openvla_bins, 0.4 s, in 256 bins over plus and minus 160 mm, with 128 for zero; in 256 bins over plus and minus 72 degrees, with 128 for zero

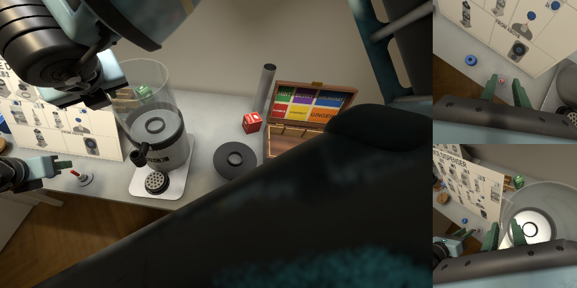R -242 -103 361, -34 0 94, 84 -45 30, 26. L -439 62 472, -13 2 99, 97 -20 13, 33. Base. Camera 543, 0 -55 -83

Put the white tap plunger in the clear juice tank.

128 120 116 128 128 128 60 128 128 128 128 128 128 76 128 128 128
